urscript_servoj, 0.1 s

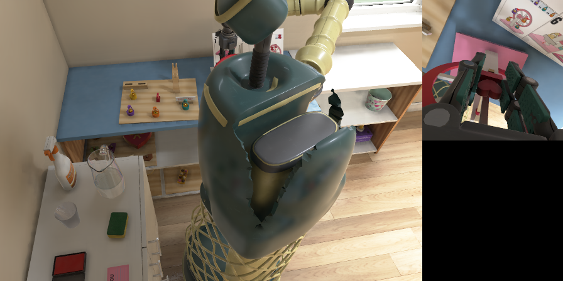R joints 112 63 53 112 93 72 -124, 666 -375 232, -1 -1 -100, -18 -98 1, 32. Torso joints 751. Base. Camera -452 505 1230, 53 -38 -76, -56 -83 3
servoj([1.9571, 1.0977, 0.9336, 1.9537, 1.6283, 1.2505, -2.1727])
rq_move(183)
set_torso([0.751])
set_base([0.000, 0.000, 0.0000])

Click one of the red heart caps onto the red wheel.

servoj([1.9641, 1.0994, 0.9328, 1.9597, 1.6268, 1.2550, -2.1681])
rq_move(254)
set_base([0.000, 0.000, 0.0002])
